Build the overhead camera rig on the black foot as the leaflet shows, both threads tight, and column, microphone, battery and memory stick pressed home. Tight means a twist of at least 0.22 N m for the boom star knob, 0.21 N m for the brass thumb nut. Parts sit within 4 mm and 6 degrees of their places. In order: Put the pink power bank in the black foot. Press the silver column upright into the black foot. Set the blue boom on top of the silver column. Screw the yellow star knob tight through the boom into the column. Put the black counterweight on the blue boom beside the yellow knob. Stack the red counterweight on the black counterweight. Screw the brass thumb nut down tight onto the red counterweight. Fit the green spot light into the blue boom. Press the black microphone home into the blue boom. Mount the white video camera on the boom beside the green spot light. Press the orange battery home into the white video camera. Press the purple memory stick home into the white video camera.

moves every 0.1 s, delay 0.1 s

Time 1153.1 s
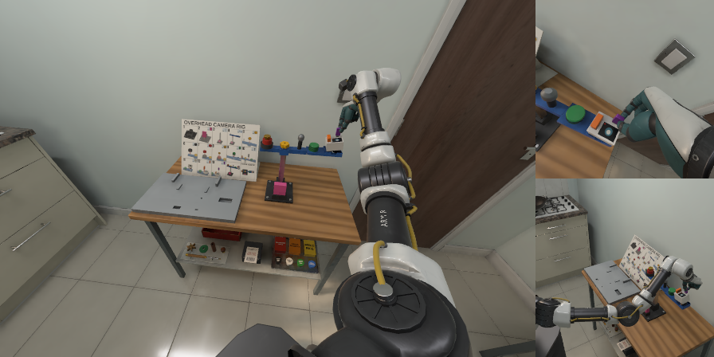C539 R579576425489599501507499600000t515539623i516558624m506545563r490543556l478541551e572570331 E459536

R497497498501499500500
R497496498
R497496497500499500500
R497496497
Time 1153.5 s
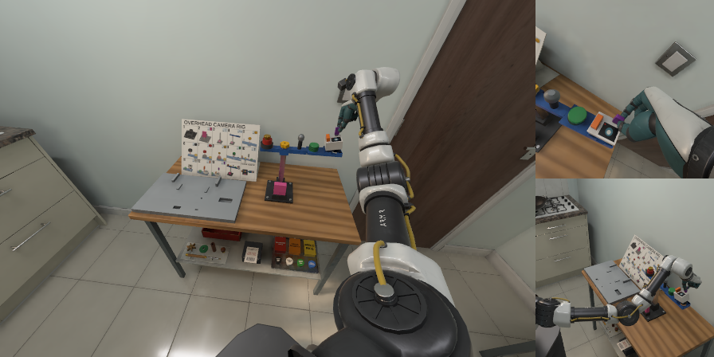C539 R578576425489599502506499600000t515539623i516558624m506545563r490543556l478541551e572570332 E459536

R497497498500499500500
R496497498
R496497497500499500500
hold
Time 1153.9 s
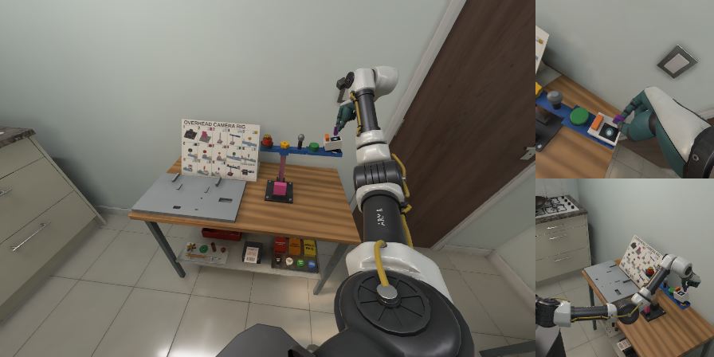C539 R576575425489599501504499600000t515539623i516558624m506545563r490543556l478541551e570570333 E459536

hold
R500497497
hold
hold
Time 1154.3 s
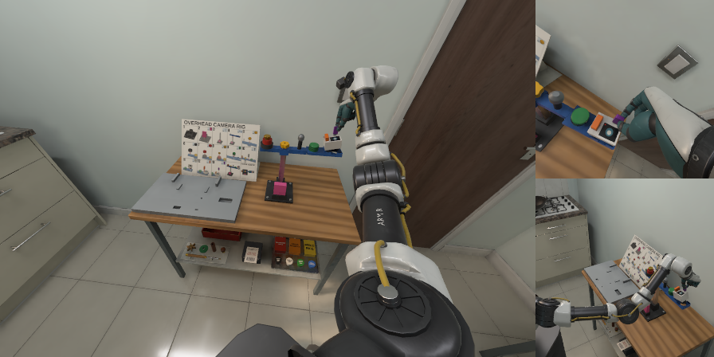C539 R576575425489599501504499600000t515539623i516558624m506545563r490543556l478541551e569570333 E459536

hold
hold
hold
hold
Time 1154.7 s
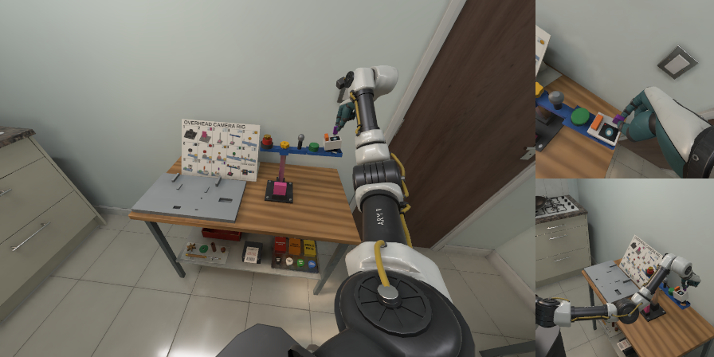C539 R576575425489599501504499600000t515539623i516558624m506545563r490543556l478541551e569570333 E459536

R500498497
R501499497
R502499496
R502499496
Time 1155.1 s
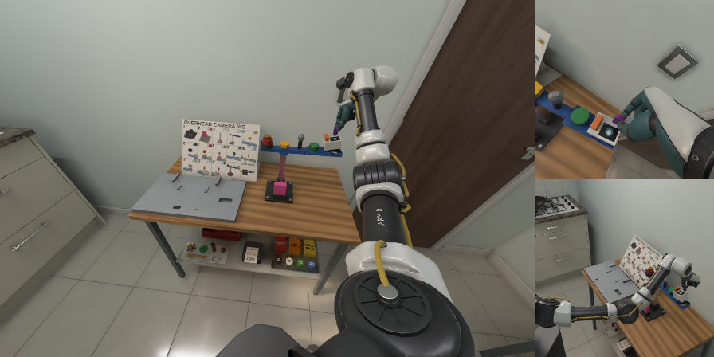C539 R576576425489599501504499600000t515539623i516558624m506545563r490543556l478541551e569570333 E459536

R502500496
R500501496
R500501497
R502501498t504516494i503485494
